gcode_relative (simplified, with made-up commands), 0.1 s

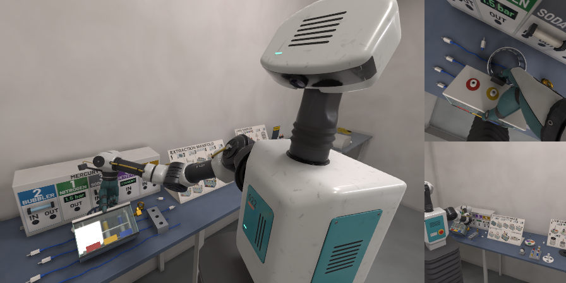R 444 -501 117, -6 81 -58, 24 -56 -80, 86, tips 15 -4 124, 23 97 125, 6 97 125, -10 41 58, -21 40 53. Base. Camera 246 242 685, -29 -90 -33, -96 29 7

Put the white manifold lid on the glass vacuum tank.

G91 G1 X-0.5 Y1.0 Z0.5 A0.0 B0.0 C0.0 S71.8
